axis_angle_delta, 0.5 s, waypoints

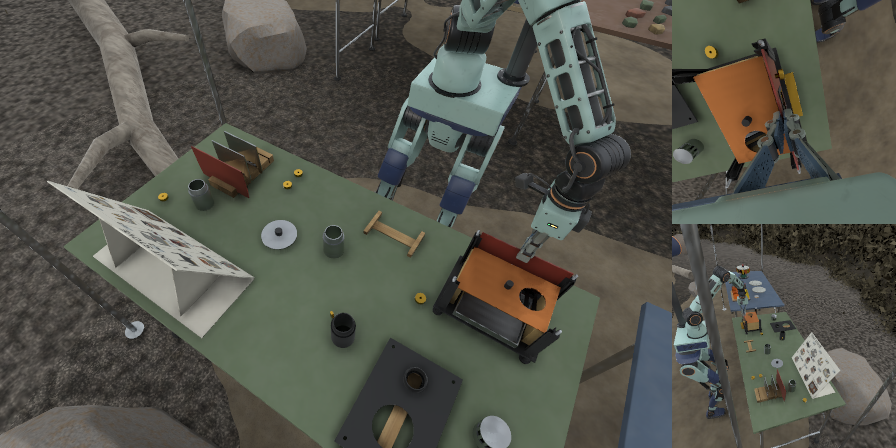R 421 353 171, 0 0 -100, -100 0 0, 3. Base. Camera 1024 240 866, -50 -33 -80, -55 84 0

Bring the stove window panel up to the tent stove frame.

position: 0.3 0.2 0.6; rotation: 0.28 0.94 0.17 0.9; gripper: 0.1
base: 0.0 0.0 0.0
